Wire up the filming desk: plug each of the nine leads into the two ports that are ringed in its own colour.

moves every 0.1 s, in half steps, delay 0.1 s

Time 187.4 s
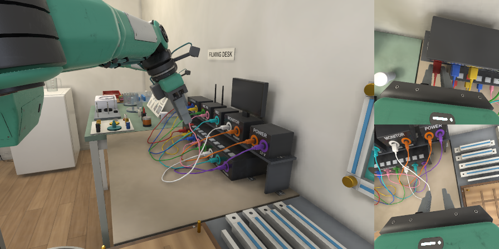C517 R498541394539591515535500406029e460494294 L498564547539591514534500406020e386499560

L497498500500500500517
hold
hold
hold
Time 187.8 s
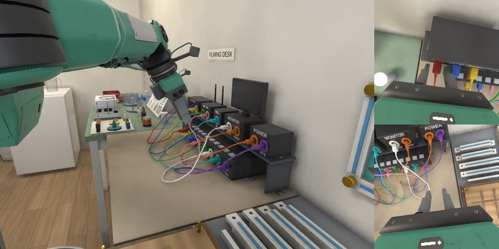C517 R498541394539591515535500406029e460494294 L498564547539591514534500406037e386499560

L497494497
L493480496500500497500
L482466493
L458456485501500499500
L437452475
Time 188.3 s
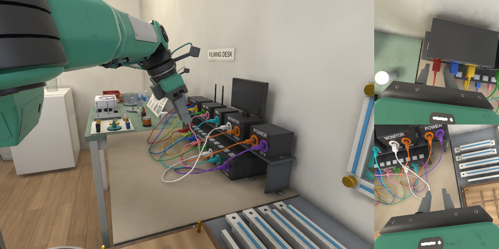C517 R498541394539591515535500406029e460494294 L497560546540590514534499406037e384497561

L420458469
L411468467
L410472465
L410472465499498501500e440488516
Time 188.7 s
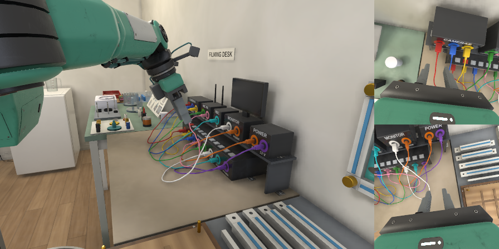C517 R498541394539591515535500406029e460494294 L481551540541590515534500406037e371494566

L410470465e440488514
L410472465e443494511
L414474467e443498511
L423476470
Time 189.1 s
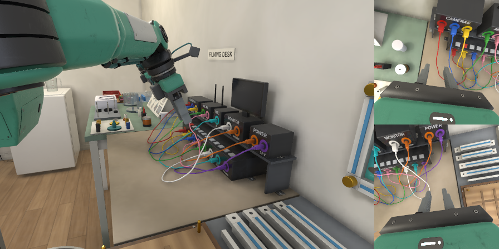C517 R498541394539591515535500406029e460494294 L461545533541590515535500406037e356492570

L441482477
L459488484
L480492491500498500500
hold
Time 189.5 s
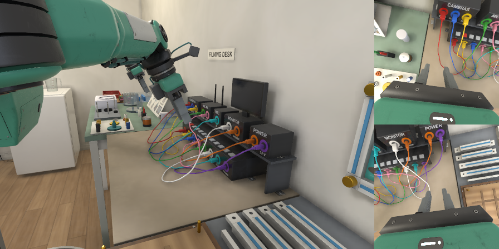C517 R498541394539591515535500406029e460494294 L448541528540590515535500406037e347492571

hold
hold
hold
hold
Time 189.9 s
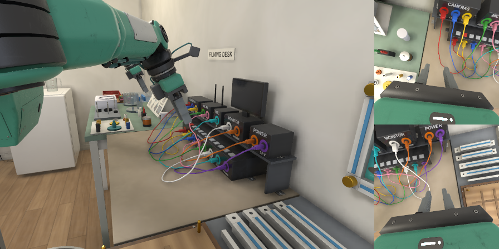C517 R498541394539591515535500406029e460494294 L448541528540590515535500406037e347492571

hold
hold
hold
hold
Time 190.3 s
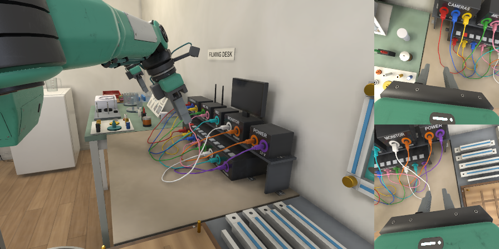C517 R498541394539591515535500406029e460494294 L448541528540590515535500406037e347492571

hold
hold
hold
hold
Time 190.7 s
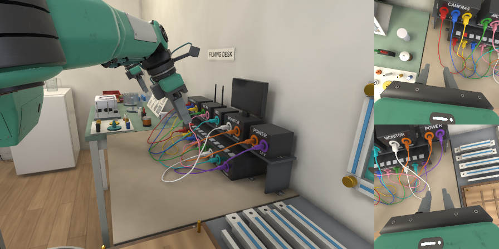C517 R498541394539591515535500406029e460494294 L448541528540590515535500406037e347492571

done
